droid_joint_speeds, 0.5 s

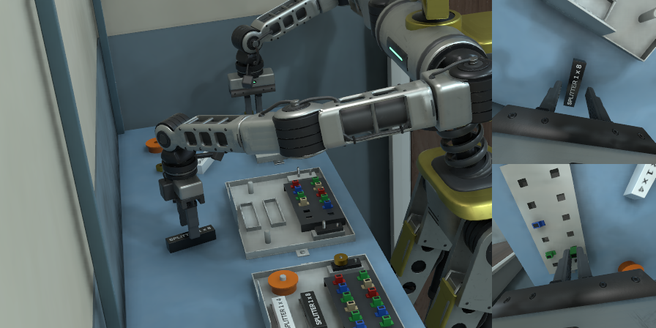R joints 84 90 -100 108 -95 75 -71, 337 -451 51, 0 0 -100, 100 0 0, 12. L joints 84 -1 -101 47 -87 78 -119, 550 3 44, 0 0 -100, -23 97 0, 46. Torso joints 439. Base. Camera 579 1427 897, -10 -88 -46, -98 16 -10

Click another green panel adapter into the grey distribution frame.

[0.13, -0.28, 0.03, 0.57, -0.05, 0.20, 0.84, 0.93, -0.01, 0.00, -0.01, -0.01, 0.00, -0.01, 0.00, 0.58, 0.006, 0.000, 0.000, 0.000]
